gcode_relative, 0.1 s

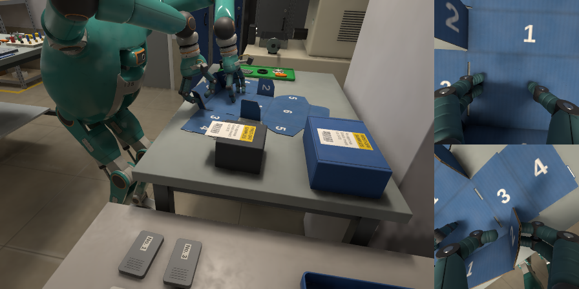R 493 -124 896, 23 6 -97, -54 -82 -18, 26, tips 0 -22 130, 12 21 131, -12 21 130. L 567 36 870, 25 3 -97, -1 -100 -3, 74, tips 0 45 145, 12 -45 146, -12 -48 145. Base. Camera 822 -882 1246, -28 79 -54, 93 35 3

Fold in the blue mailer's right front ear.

T1 G91 G1 X2.6 Y5.6 Z1.5 A1.5 B0.0 C5.3 S25.0
T2 G91 G1 X0.0 Y0.0 Z0.0 A0.0 B0.0 C0.0 S74.3
